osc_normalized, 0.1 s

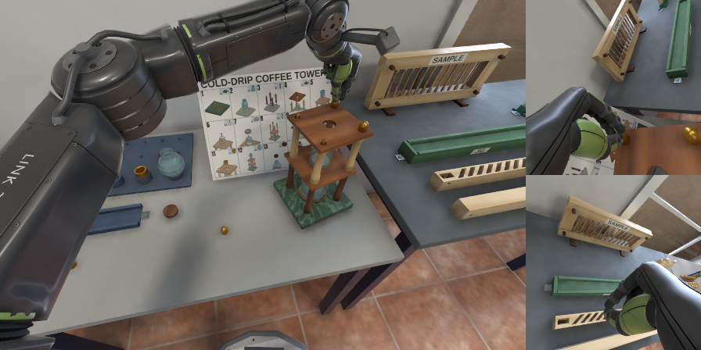R 518 -481 1095, -1 0 -100, 94 -35 -1, 0, tips 15 41 123, 18 52 125, 7 44 68, -10 41 61, -22 40 55. L 591 -158 1019, 9 -6 -99, -79 61 -10, 0, tips 15 -39 124, 23 -50 125, 6 -52 124, -10 -40 64, -21 -40 58. Base. Camera 95 0 1305, 66 2 -75, 2 -100 0

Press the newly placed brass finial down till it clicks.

[0.005, -0.001, -0.003, 0.000, 0.000, 0.000, 1.00, 0.000, 0.000, 0.000, 0.000, 0.000, 0.000, 0.000, 0.000, 0.000, 0.000, 0.000, 0.000, 0.000, 0.000, 0.000, 0.004, -0.001, 0.047, 0.000, 0.000, 0.000, 1.00, 0.000, 0.000, 0.000, 0.000, 0.000, 0.000, 0.000, 0.000, 0.000, 0.000, 0.000, 0.000, 0.000, 0.000, 0.000, 0.000, 0.000, 0.000]
